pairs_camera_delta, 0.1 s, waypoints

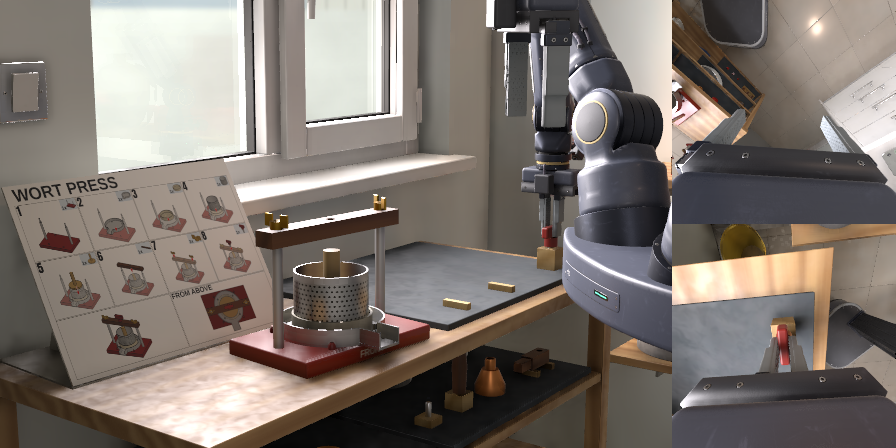R 422 11 2093, 1 98 18, 78 11 -62, 13. L 192 -111 1036, 1 98 19, 12 18 -98, 110. Base. Camera 490, -1 -98 -18

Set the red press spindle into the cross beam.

R: position x=-3 y=-44 z=-11 rotation rx=+0.3 ry=+0.2 rz=+0.2 grip=-13 | L: position x=+0 y=+0 z=+0 rotation rx=+0.0 ry=+0.0 rz=+0.1 | base forward=+0 left=+0 turn_left=+0.0
